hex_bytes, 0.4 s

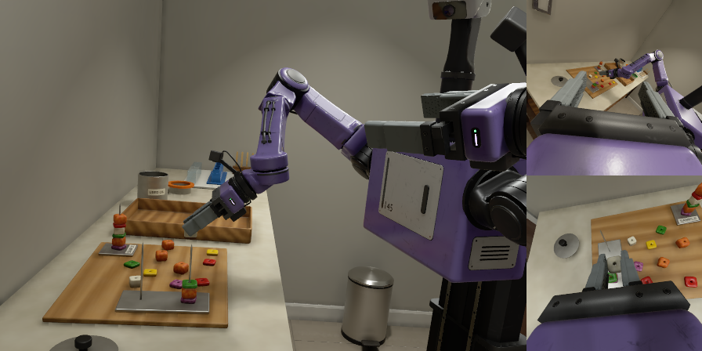R -130 301 954, -76 65 -7, -10 0 100, 25. L 164 22 526, -59 9 80, 74 -33 59, 94. Base. Camera 481, 2 19 98, 100 -8 0

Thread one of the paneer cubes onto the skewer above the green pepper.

7DE75A7F4800800800C4E800800800800800800000800800800
